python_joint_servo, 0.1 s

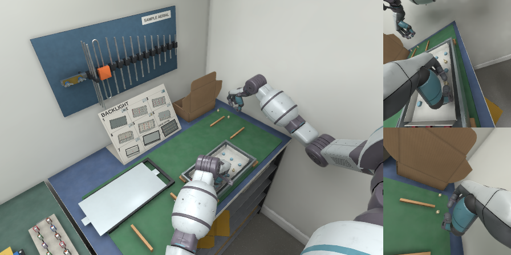R joints 40 34 0 82 23 -76 14, 772 -555 951, 0 0 -100, 94 -34 0, 7, tips 24 39 133, 27 78 135, 9 54 92. L joints 47 22 -59 106 51 -67 -12, 524 -133 866, 0 -1 -100, -25 97 -1, 7, tips 23 -38 132, 26 -77 135, 9 -54 88. Torso joints 550. Base. Camera 162 448 1783, 52 -54 -65, -71 -70 1
right.servo_j([0.691, 0.601, 0.004, 1.440, 0.406, -1.334, 0.249])
right.gripper.move(0.007)
right.move_thumb(0.024, 0.039, 0.133)
right.move_index(0.027, 0.078, 0.135)
right.move_middle(0.009, 0.054, 0.092)
left.servo_j([0.823, 0.392, -1.038, 1.853, 0.890, -1.174, -0.214])
left.gripper.move(0.007)
left.move_thumb(0.023, -0.038, 0.132)
left.move_index(0.026, -0.077, 0.135)
left.move_middle(0.009, -0.054, 0.088)
torso.move(0.550)
base.move(0.000, 0.000, 0.000)

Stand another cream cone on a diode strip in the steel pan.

right.servo_j([0.692, 0.595, 0.002, 1.430, 0.390, -1.327, 0.263])
right.gripper.move(0.006)
right.move_thumb(0.024, 0.040, 0.133)
right.move_index(0.027, 0.077, 0.135)
left.servo_j([0.831, 0.392, -1.033, 1.863, 0.896, -1.186, -0.206])
left.gripper.move(0.008)
left.move_thumb(0.024, -0.037, 0.132)
left.move_middle(0.009, -0.054, 0.087)
